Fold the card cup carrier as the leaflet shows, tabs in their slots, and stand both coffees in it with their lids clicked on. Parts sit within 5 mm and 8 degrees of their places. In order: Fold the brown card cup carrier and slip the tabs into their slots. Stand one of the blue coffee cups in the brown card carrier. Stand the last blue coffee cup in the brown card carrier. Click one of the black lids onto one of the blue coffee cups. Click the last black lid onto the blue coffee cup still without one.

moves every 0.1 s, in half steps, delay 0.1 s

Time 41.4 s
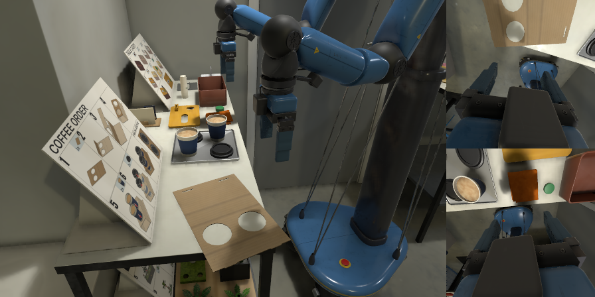C530 R503585522500600500481500598094e576551542 L527584391500600500481500598094e595549426

hold
B501501501
B505505503
B511510505
B516515507
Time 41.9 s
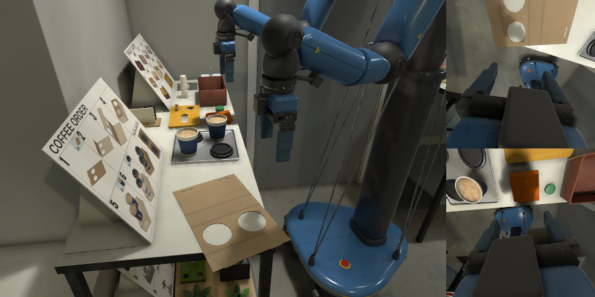C530 R502584521500600500480500598094e576551541 L527584389500600500480500598094e594549425

B521519510
B524522512
B527525513
B530528514
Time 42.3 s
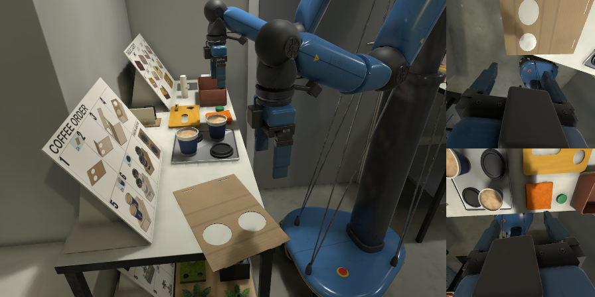C530 R493585505500600500477500597094e567551529 L522584374500600500477500597094e590549414

L502498501 B531529515
B531529516
B531529516
B530529515
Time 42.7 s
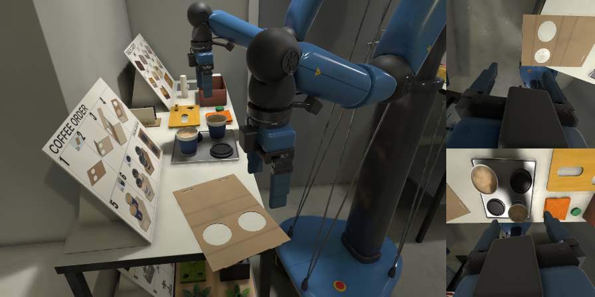C530 R482585482500600500473500596094e555551511 L517584353500600500473500596094e583549397

B528527513
B526523512
B522520511
B517516509
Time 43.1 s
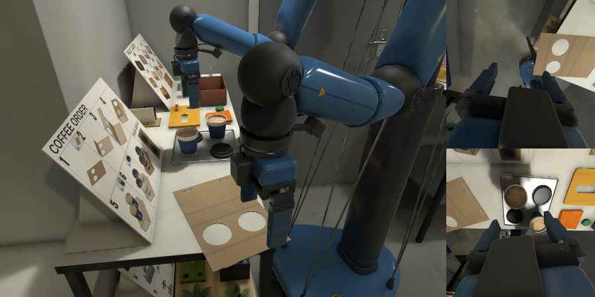C530 R473585460500600500468500595094e543551489 L513585332500600500468500595094e576549377

B512512506
B507506504
hold
hold
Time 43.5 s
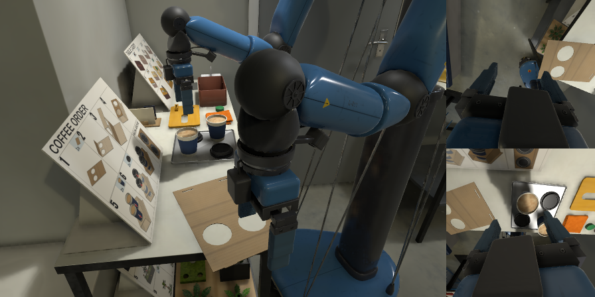C530 R470585453500600500467500594094e540551484 L513585327500600500467500594094e575549372

hold
hold
hold
hold
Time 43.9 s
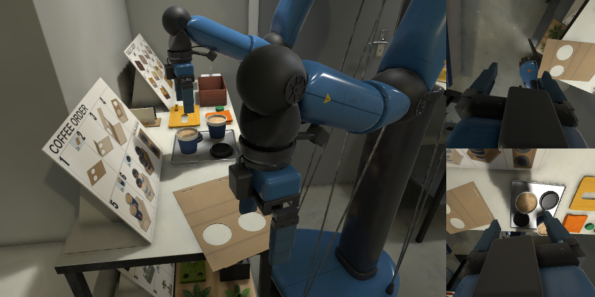C530 R471585455500600500467500594094e540551484 L513584328500600500467500594094e575549372

R509508492499500504460 L504506505500500500460
R524516485496498509460 L507512518499498502460
R542528477492496517460 L512516527499498502460
R557538468491494526500 L516520535501498498461
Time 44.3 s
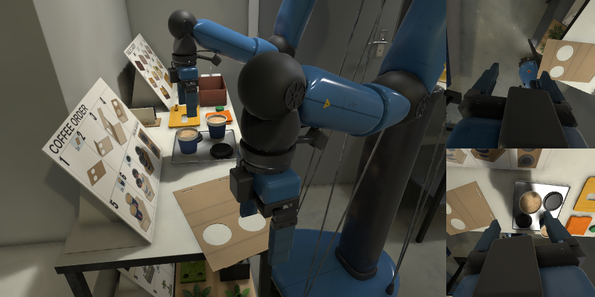C530 R474587452495600498466500594094e544553485 L514586330499600500466500594082e577550374

R566544462488494529460 L520526540
R567548458488494529460 L522534544502498501500
R568548456488494529471 L521538548502496501500
R565548457487494530500 L520538550
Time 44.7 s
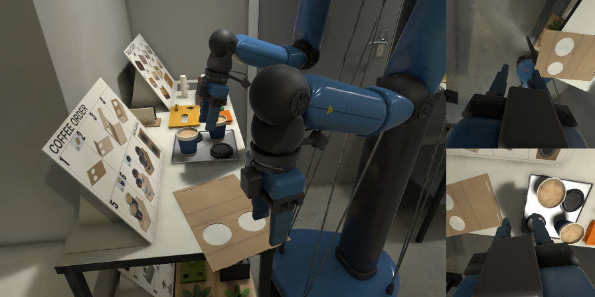C530 R488598443474596489462500592040e565558493 L518593339499600500465499594050e583553380

R555546457487494530500 L520538553500496500500
R545542457487496530500 L522538554502496501500
R533538453484498531500 L521538551502496501500
R525538451484500531500 L521538551
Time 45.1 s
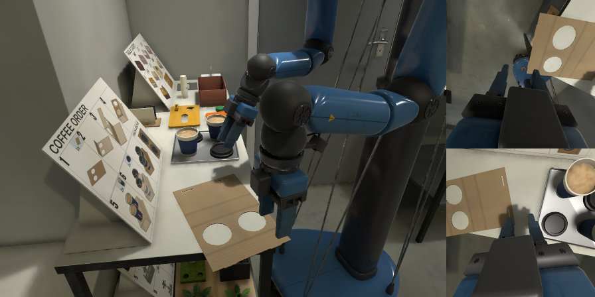C530 R501608432450584478459499591032e580558507 L523603352499600501461499592050e593557388

R520536450486500532500 L521538548501496498500
R520536450486500532500 L521534546
R519534452486500529500 L517530540502498501500
R518528456488498526500 L513524535502498501500
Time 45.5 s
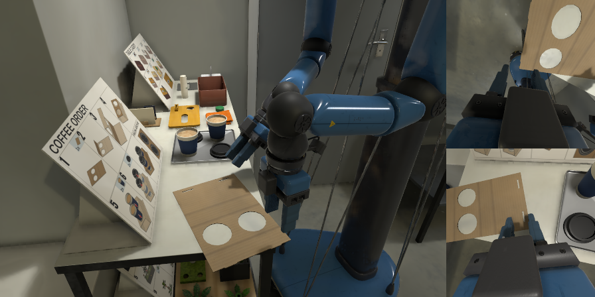C530 R505616422434569471459499591032e579558509 L527610362500600501460499592050e599558392

R515520466490498520500 L511518526
R511514478493498512500 L507514518500498500500
R504508488495500506500 L506508509
R500502497499500502500 L502502504
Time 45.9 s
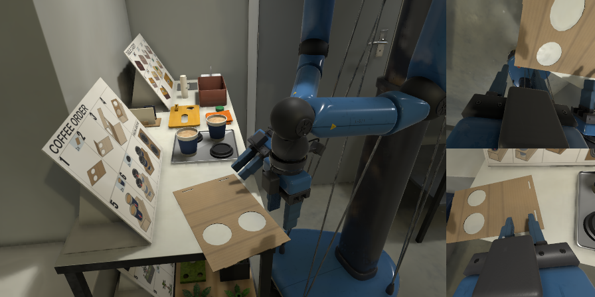C530 R508620416426558466458500591032e577558507 L529614367500600502458498591050e604559395

hold
hold
hold
hold
R502516501 L500520500503500502500
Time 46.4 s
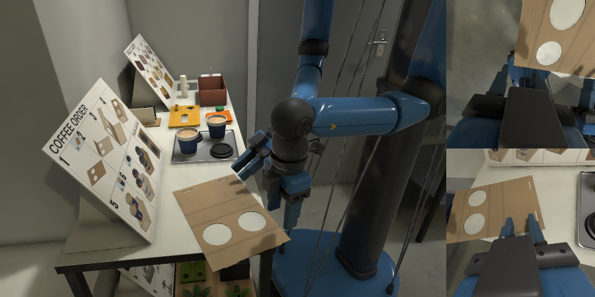C530 R508620416426557466458500591032e576558507 L529614367500600502458498591050e604559395

R503530502 L500540503506500505500
R502532501 L500552503511500506500
R500528500 L500554500511500506500
R500522500 L500548500509500504500
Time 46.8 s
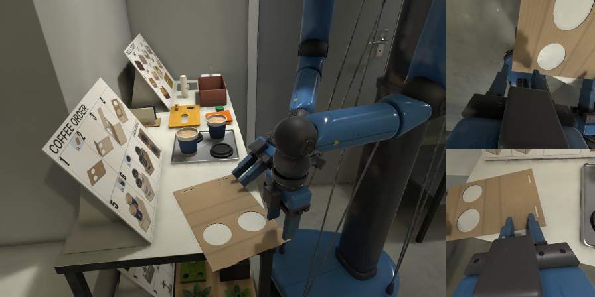C530 R508626416426557466458500591032e576558505 L529623367496600508459491591050e605559395

R500518500 L500538503508500503500
L496522509
L490506513498500499500
L493498510485500494500
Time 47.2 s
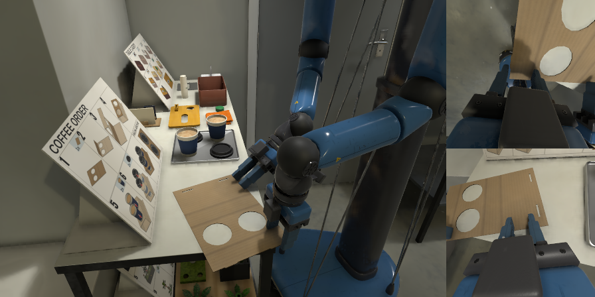C530 R508627415425556465458500591032e575558503 L529630369495599512459487590050e604558394

L494494505473500490500
L495490506468500486500
L494488508466500485500
L493486510466500485500
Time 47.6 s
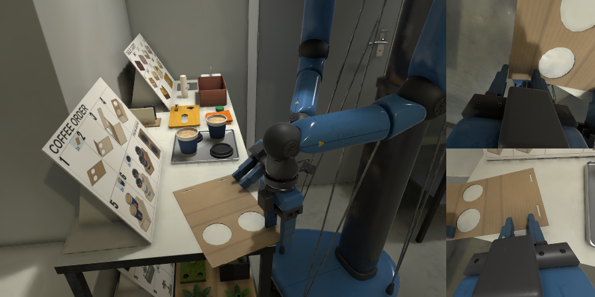C530 R508627415425556465458500591032e575559503 L529628369504599491458510590051e603558395

L492484514471500485500
L489478522492502494500
L484472528514502505500
R500518507 L483476532526500512500
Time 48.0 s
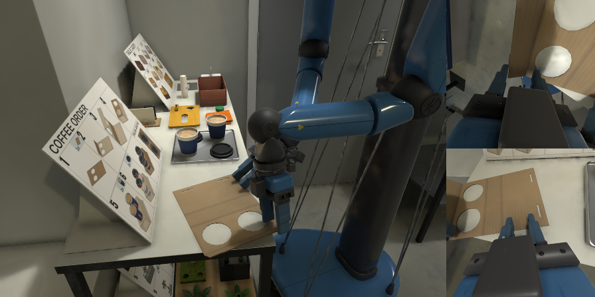C530 R508627415425556465458500591032e575559504 L527624372510597477459525588052e600558395

L482482534530500513500
L484486531530502513500
L485486524529502512500
L482488501518500506500
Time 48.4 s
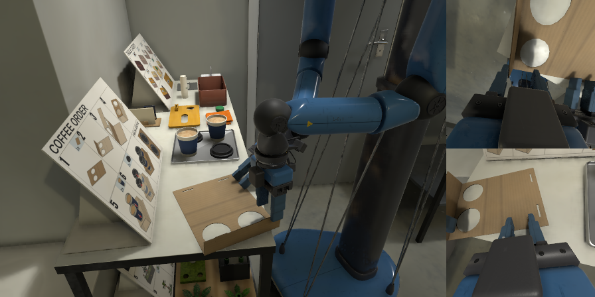C530 R508627415425556465458500591032e575559504 L524620379501600498458502591050e602558395

L474488475508500503484
L465490443506500502500
L460494417508500503500
L458500403511500506500
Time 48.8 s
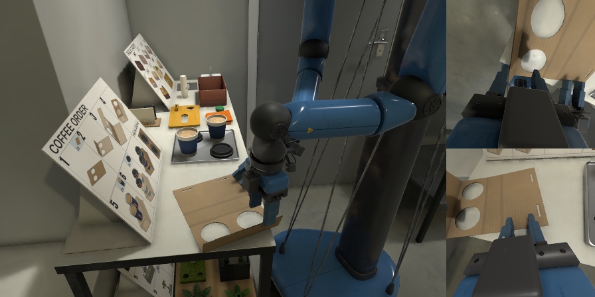C530 R508627416425556465458500591032e575559504 L519617371497600506458494591050e597558393

L459506399512500507500
L459514401514500505500
L462522414514500505500
L467536450511500506500
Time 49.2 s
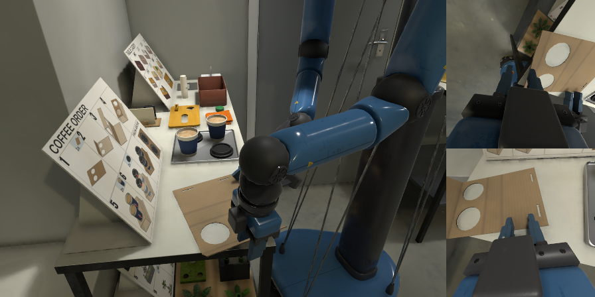C530 R508627415425556465458500591032e575559504 L509620347492598518459480589034e580552379

L477544488509500504500
L488530503505498504500
hold
hold
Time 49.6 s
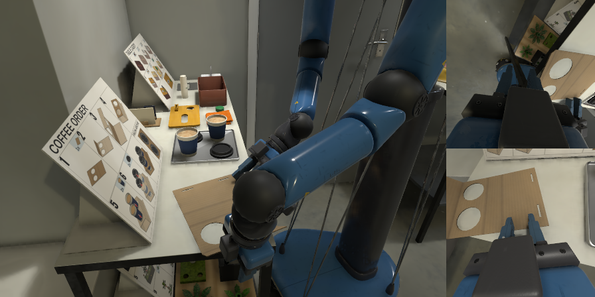C530 R508627415425556465458500591032e575559504 L506626345490597522459475588034e577550375

hold
hold
hold
L496502499
L494502498
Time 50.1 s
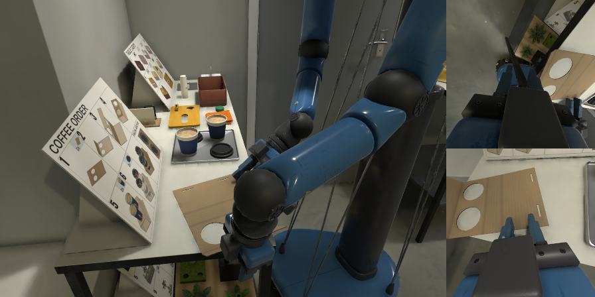C530 R508627415425556465458500591032e575559504 L506626345489597522459476588034e577550375

hold
hold
hold
L481498528515504506500
L466490555529504512500
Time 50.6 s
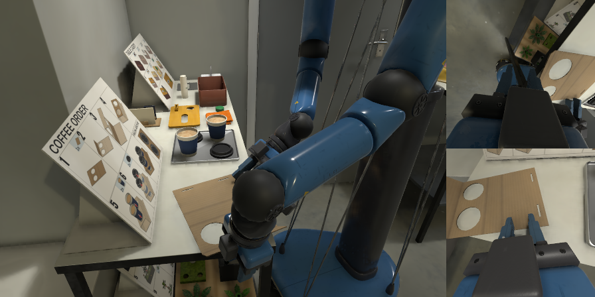C530 R508627415425556465458500591032e575559504 L506626345489597522459476588034e576550375

L470480550533502513500
L479472537535502514500
L481462531535500514500
L482460534535500514500
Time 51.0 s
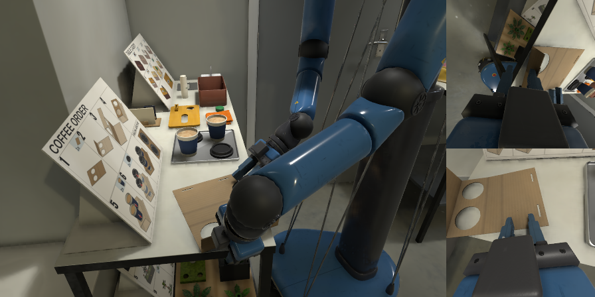C530 R508627415425556465458500591032e575559504 L500622355481588544465452580034e574548373

L479462542534500515500
L478464549532500514500
L477472550526500509500
L477484550520500507500
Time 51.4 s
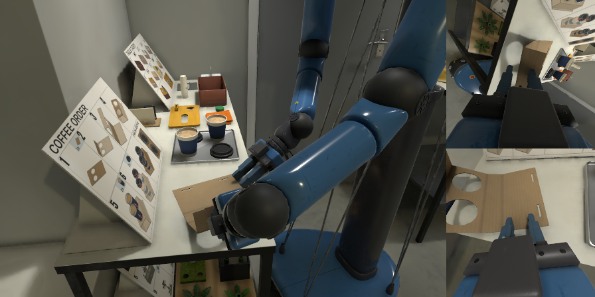C530 R508627415425556465458500591032e575559504 L496613364472571565472430565034e574548371

L476492552514500505500
L475498554509500504500
L473506555506500502500
L473512555504500501492
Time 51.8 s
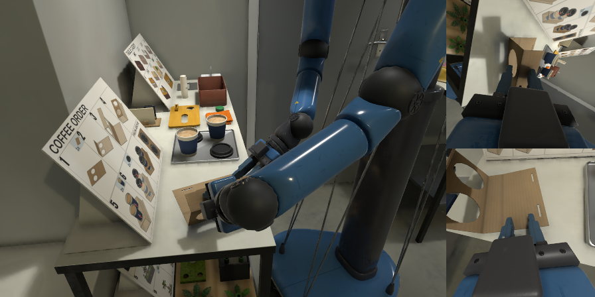C530 R508627415425556465458500591032e575559504 L491610376469562572475421557034e573548374

L475514554504500501500
L478512549504500501500
L486508529
hold
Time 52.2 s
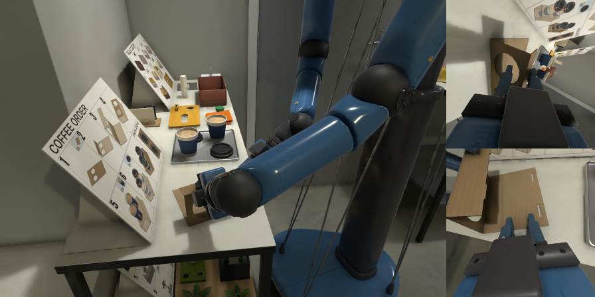C530 R508627415425556465458500591032e575559504 L486612388468559574476419554035e571548377

L498502499500500500500
L500502497500500500484
hold
hold
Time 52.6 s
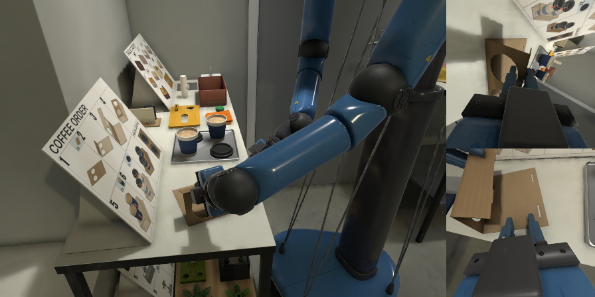C530 R508627415425556465458500591032e575559504 L485612389468558574476419553015e571548378

hold
L497500500497500498496
L494492508485500494500
L488482519472500487500
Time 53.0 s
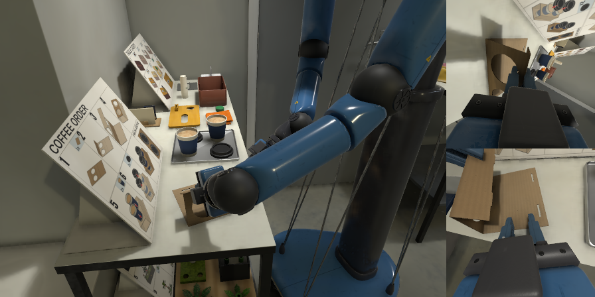C530 R508627415425556465458500591032e575559504 L485612389468559574476420554014e571548378

L486480529466500485500
L482484534466500485500
L480490540466500485500
L477494543466498485500
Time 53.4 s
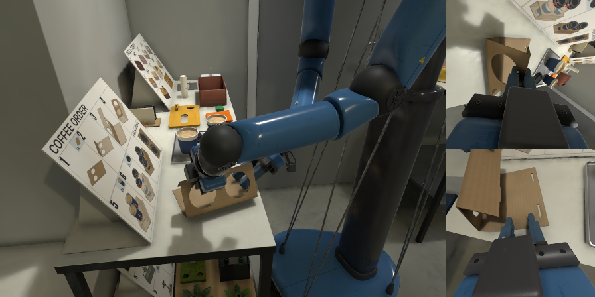C530 R508627415425556465458500591032e575559504 L483608395476578557469438572014e572550385

L478504546466498485500
L477516548466500485500
L477528543466500485500
L481536538466500485500
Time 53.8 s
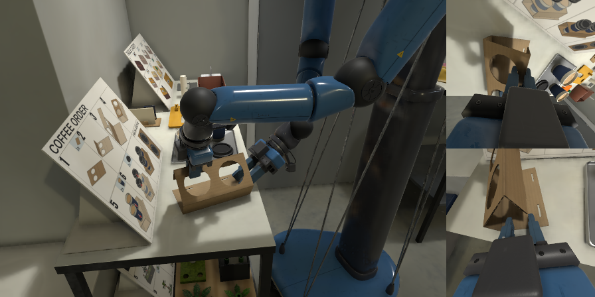C530 R508627415425556465458500591032e575559504 L478609405486593534463463585014e566548392

L485538526468498486500
L491536516470500487500
L495530506477500490500
L497520500483500492500
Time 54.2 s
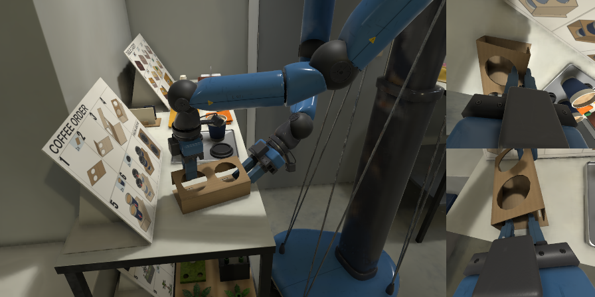C530 R508627415425556465458500591032e575559504 L476617411497600509460490591014e555541400

L500510497491500496500
L498504499
hold
hold
